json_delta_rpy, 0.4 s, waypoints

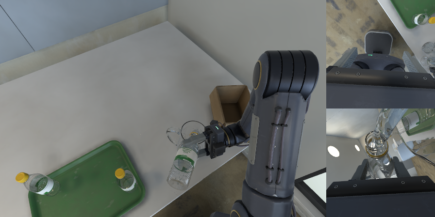R 251 -378 264, 86 51 -2, -21 32 -92, 58. L 377 -8 464, 0 0 -100, 0 -100 0, 110. Camera 267 -151 838, 14 -54 -83, -98 -22 -3

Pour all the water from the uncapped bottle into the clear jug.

{"right": {"position": {"x": -0.1, "y": -5.4, "z": 7.1}, "rotation": {"roll": 5.0, "pitch": -0.9, "yaw": 0.0}, "grip": 0.46}, "left": {"position": {"x": 0.0, "y": 0.1, "z": 0.0}, "rotation": {"roll": 0.0, "pitch": -0.1, "yaw": 0.0}}}
